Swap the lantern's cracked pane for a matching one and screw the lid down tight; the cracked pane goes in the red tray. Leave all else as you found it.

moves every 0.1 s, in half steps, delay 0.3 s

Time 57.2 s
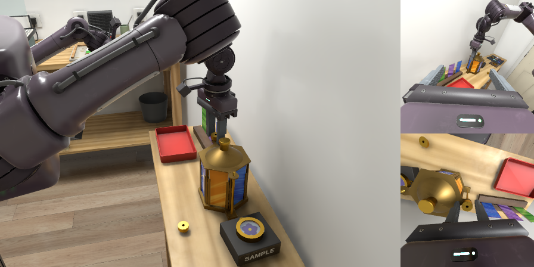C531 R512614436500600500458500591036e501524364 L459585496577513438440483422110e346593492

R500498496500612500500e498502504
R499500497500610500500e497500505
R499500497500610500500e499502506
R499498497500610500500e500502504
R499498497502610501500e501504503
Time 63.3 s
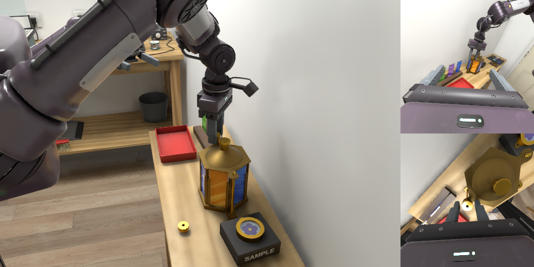C531 R511613436500600500451500413035e492512367 L459585496577513438440483422110e346593492

R499498497500610500500
R499500497500610500500
R497500496500610500500
R497498496501612498500e508516502
R499498497501612498500e502508505
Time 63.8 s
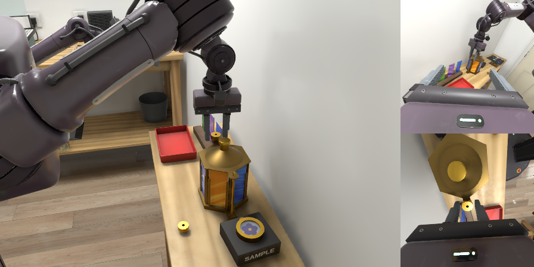C531 R512613436499600500400499498035e499519365 L459585496577513438440483422110e346593492

R499498497500610500500e497500505
R499500497500610500500e499502506
R499498497500610500500e499502506
R499500497500610500500e497500505
R500498496500610500500e500504504
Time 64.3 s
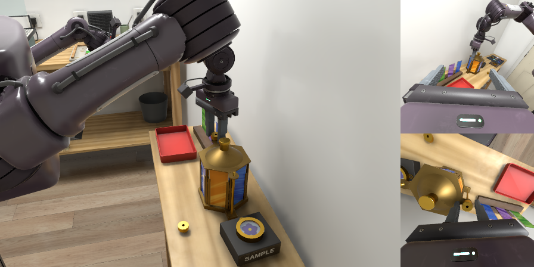C531 R512613436500600500449500586035e501523364 L459585496577513438440483422110e346593492

R497498496500610500500e501504503
R499500497500612500500e501504503
R499500497501612498500e497500505
R499498497501610498500e500502504
R499498497500610500500e500502504
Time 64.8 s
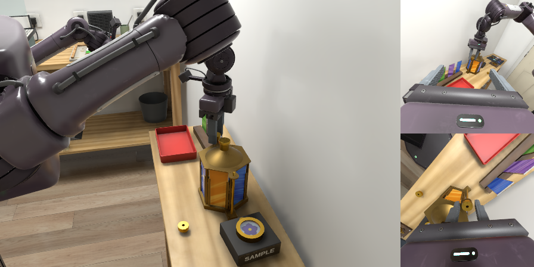C531 R512613436500600500549500587035e501524364 L459585496577513438440483422110e346593492

R499498497500610500500e497500505
R499500497500610500500e498502504
R497498496502610501500e498500504
R500498496502612501500e502504501
R500498496500612500500e502508505
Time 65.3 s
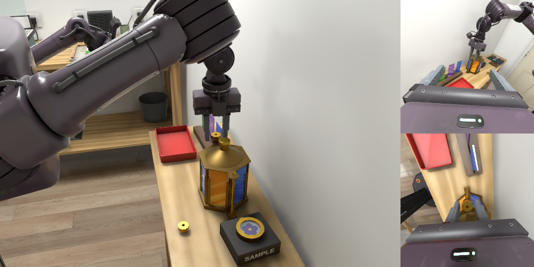C531 R512613436500600500600500502035e501523364 L459585496577513438440483422110e346593492

R499500497500604500500e501508507
R498500499500564500500
hold
R497498496
R498498495500500500465
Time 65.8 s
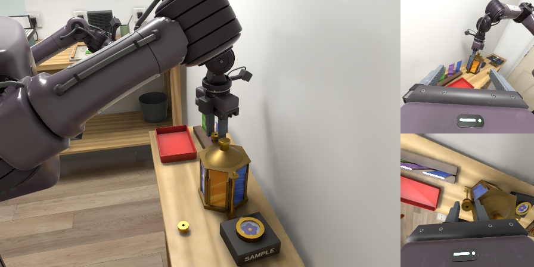C531 R512613436500600500557500418035e501524364 L459585496577513438440483422110e346593492

hold
hold
hold
hold
hold
